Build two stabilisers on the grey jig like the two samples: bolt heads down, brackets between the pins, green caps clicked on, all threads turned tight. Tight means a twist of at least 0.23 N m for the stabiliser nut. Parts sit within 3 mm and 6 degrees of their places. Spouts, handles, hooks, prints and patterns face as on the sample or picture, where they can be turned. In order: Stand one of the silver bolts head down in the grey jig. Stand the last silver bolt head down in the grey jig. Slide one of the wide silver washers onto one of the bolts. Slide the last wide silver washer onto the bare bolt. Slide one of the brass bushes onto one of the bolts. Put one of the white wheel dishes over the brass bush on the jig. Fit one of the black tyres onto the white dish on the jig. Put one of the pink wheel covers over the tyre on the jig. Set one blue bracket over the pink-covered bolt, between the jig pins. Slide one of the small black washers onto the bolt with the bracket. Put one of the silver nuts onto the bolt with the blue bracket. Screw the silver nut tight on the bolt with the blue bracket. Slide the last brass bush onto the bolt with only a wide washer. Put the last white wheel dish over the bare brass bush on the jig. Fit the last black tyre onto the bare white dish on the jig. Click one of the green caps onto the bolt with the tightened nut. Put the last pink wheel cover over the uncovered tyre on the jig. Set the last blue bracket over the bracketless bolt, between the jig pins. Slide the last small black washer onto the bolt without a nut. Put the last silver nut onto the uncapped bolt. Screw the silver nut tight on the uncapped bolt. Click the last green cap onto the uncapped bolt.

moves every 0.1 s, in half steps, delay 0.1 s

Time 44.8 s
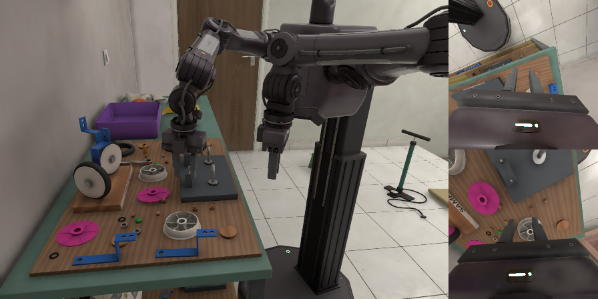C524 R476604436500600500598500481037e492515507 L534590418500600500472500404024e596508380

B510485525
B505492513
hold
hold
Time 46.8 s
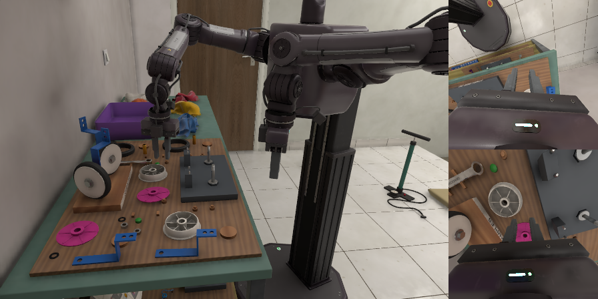C524 R450609483500600500599500486027e468512550 L535590418500600500477500403024e598508383

R445510608e498500576
R445512608e502504573
R445512606e505506568
R444510604500500500500e507506560
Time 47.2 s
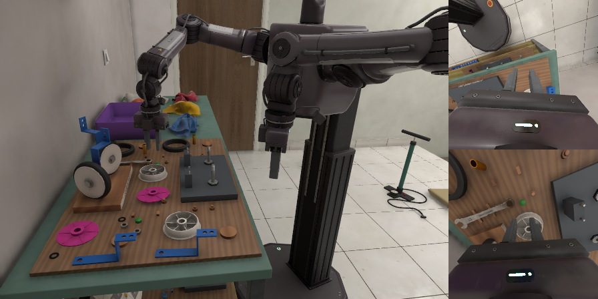C524 R437612507500600500599500486027e469512568 L535590418500600500477500403024e598508383

R448510601e510504553
R452510592e509516547
R460508579e507520537
R471506561
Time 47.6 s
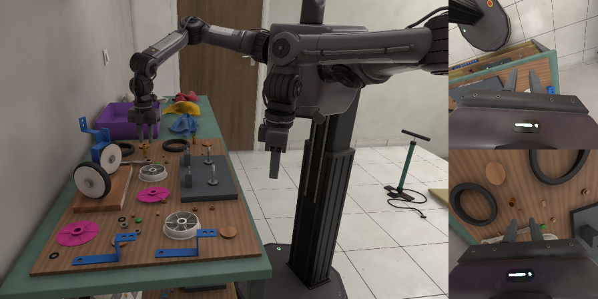C524 R426614527500600500599500486027e471515580 L535590418500600500477500403024e598509383

R481502540
R490500522
R498500509
R500498502
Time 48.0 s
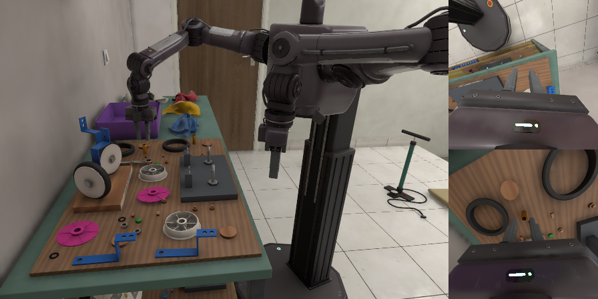C524 R423615533500600500599500486027e471516582 L535590418500600500477500403024e598509383

R502498502
hold
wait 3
R502498500
R504498497
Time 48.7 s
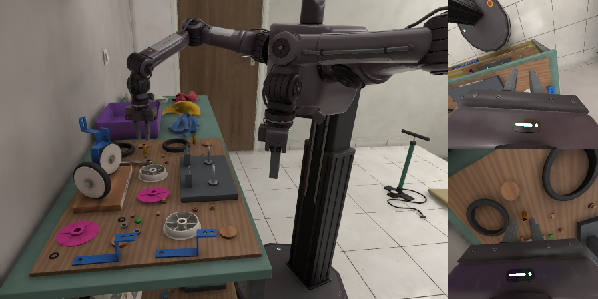C524 R423615533500600500599500486027e471516582 L535590418500600500477500403024e598509383

hold
hold
hold
R502502502
R502508500
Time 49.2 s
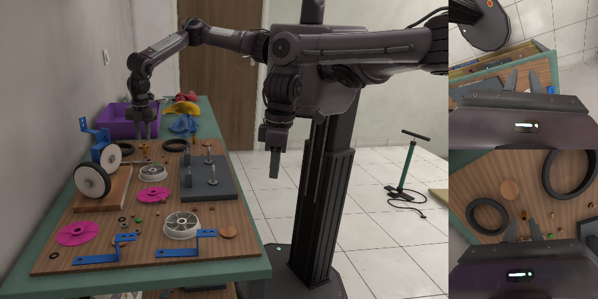C524 R423615533500600500599500486027e471516582 L535590418500600500477500403024e598509383

R504520499
R504530499
R504534501e495528495
R502532500e495528495
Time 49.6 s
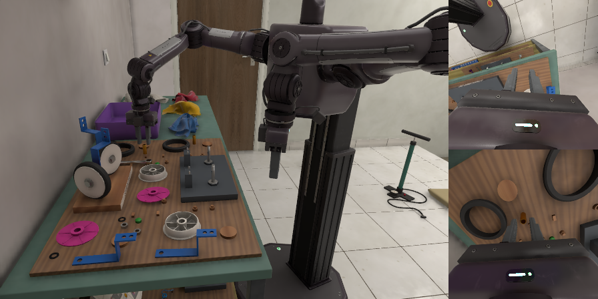C524 R424621532500600500599500486027e471519581 L535590418500600500477500403024e598509383

R502522502
R502508500
R502502500
hold
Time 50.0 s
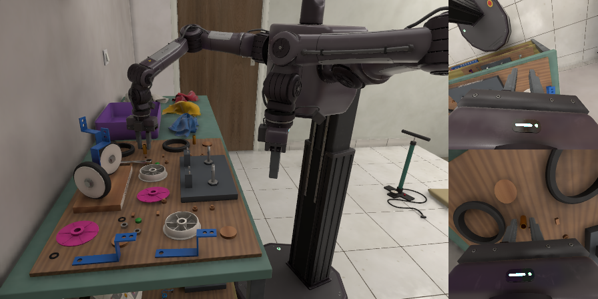C524 R424625532500600500599500486027e470522580 L535590418500600500477500403024e598509383

hold
R502498502500500500483
hold
hold
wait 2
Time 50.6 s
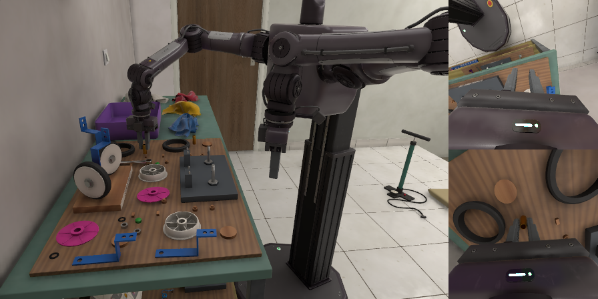C524 R424625533500600500599500486014e470522580 L535590418500600500477500403024e598509383

hold
R502498500500500500495
hold
hold
R502498502
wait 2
R504494499
R507490497
R519480484
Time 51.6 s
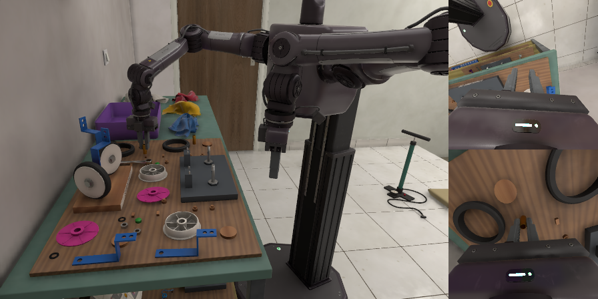C524 R424624532500600500599500486014e470521581 L535590418500600500477500403024e598509383

R535472469
R554464451
R571460434
R581460424
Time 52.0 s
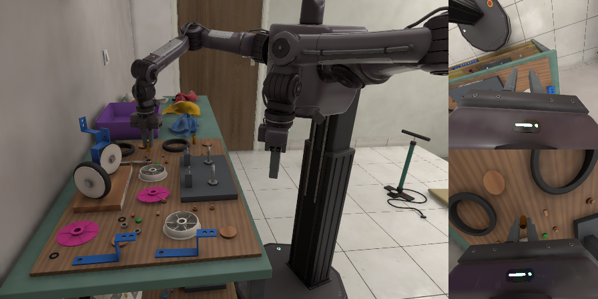C524 R433618524500600500599500486014e470519580 L535590418500600500477500403024e598509383

R586460419e491482463
R586462419e491476451
R586462417e492466438
R588462418e495464432
